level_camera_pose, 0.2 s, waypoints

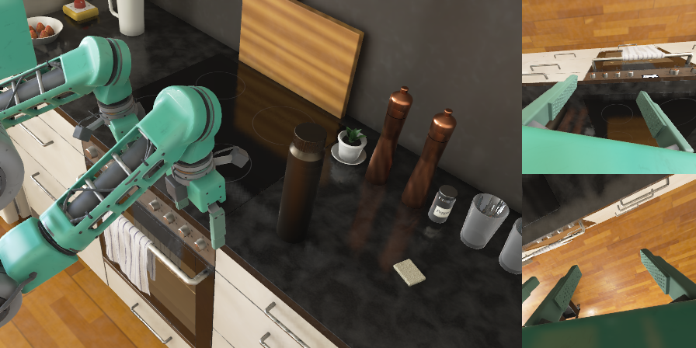R -49 708 641, 8 100 6, 63 0 -78, 104. L -198 740 822, 13 99 6, -46 1 89, 104. Base. Camera 906, 6 67 74, 100 -8 0
R488677410508600506563500422104 L451685456513599506454501589104 B500500500

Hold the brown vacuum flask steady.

R494671416514598511553502415104 L456686455525596510480495598104
